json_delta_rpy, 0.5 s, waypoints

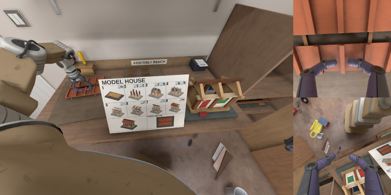R 293 -294 288, -1 0 -100, 1 100 0, 34, tips 0 -25 146, 0 25 147. L 351 656 28, 0 0 -100, 60 -80 0, 24, tips 0 21 130, 0 -20 130. Base. Head 25 50. Camera 88 34 551, 58 27 -77, 42 -91 0

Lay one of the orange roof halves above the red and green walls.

{"right": {"position": {"x": -0.4, "y": -0.2, "z": 0.1}, "rotation": {"roll": 0.1, "pitch": 0.0, "yaw": 0.0}, "thumb": {"thumb_x": 0.0, "thumb_y": -0.2, "thumb_z": 0.1}, "index": {"index_x": 0.0, "index_y": -0.1, "index_z": 0.0}}, "left": {"position": {"x": 0.2, "y": -0.3, "z": -8.1}, "rotation": {"roll": -0.1, "pitch": 0.3, "yaw": -0.5}, "grip": 0.12, "thumb": {"thumb_x": 0.0, "thumb_y": -5.1, "thumb_z": -0.2}, "index": {"index_x": 0.0, "index_y": 4.0, "index_z": -0.1}}, "base": {"forward": -0.1, "left": 0.1, "turn_left": 0.0}, "head": {"pan": -0.2, "tilt": 0.0}}
